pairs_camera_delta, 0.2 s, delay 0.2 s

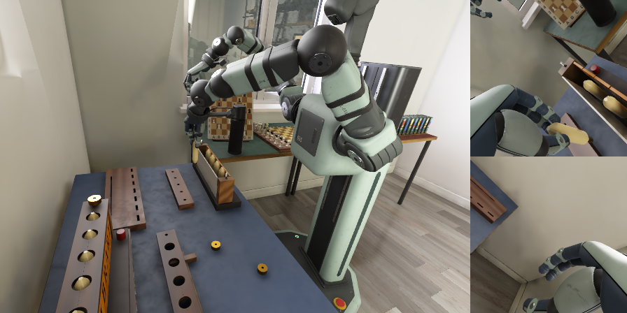R -166 -276 986, -10 91 41, -97 1 -26, 33, tips 13 16 105, 20 62 106, 6 62 105, -8 33 56. L -127 -45 768, -11 91 41, 39 42 -82, 12, tips 13 -26 105, 17 -52 105, 3 -49 105, -8 -34 55. Base. Camera 463, 10 -91 -41

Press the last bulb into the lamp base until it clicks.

R: position x=+0 y=+0 z=+0 grip=-1 thumb thumb_x=+0 thumb_y=+0 thumb_z=+0 index index_x=+0 index_y=+0 index_z=+0 middle middle_x=+0 middle_y=+0 middle_z=+0 ring ring_x=+0 ring_y=+0 ring_z=+0 | L: position x=+16 y=-58 z=+74 rotation rx=-0.3 ry=+1.4 rz=+0.4 grip=-12 thumb thumb_x=+0 thumb_y=-8 thumb_z=-2 index index_x=+0 index_y=+3 index_z=-1 middle middle_x=+0 middle_y=+4 middle_z=-2 ring ring_x=+0 ring_y=+0 ring_z=+0 | base forward=+0 left=+0 turn_left=+0.0
